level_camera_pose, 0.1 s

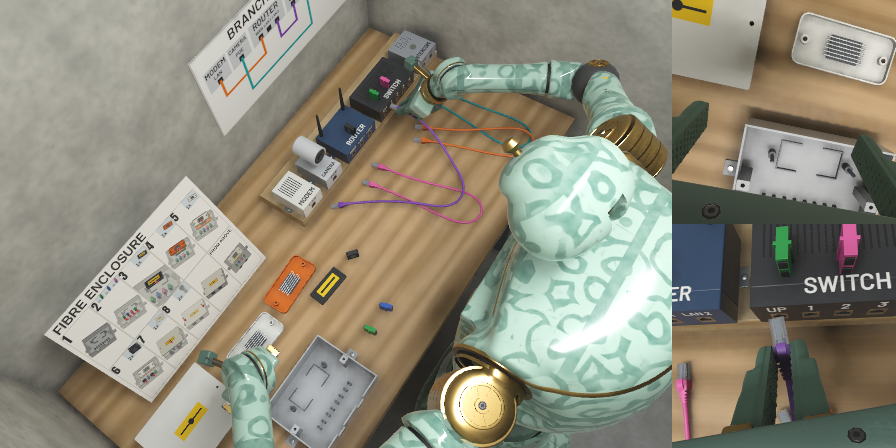R 32 1208 917, -55 80 26, 43 0 90, 12. L -297 1145 233, -22 96 16, 58 0 81, 110. Base. Camera 1303, -10 89 44, 99 11 0
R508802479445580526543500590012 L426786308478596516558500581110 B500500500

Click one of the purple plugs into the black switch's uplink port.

R507808479446580526543500590000
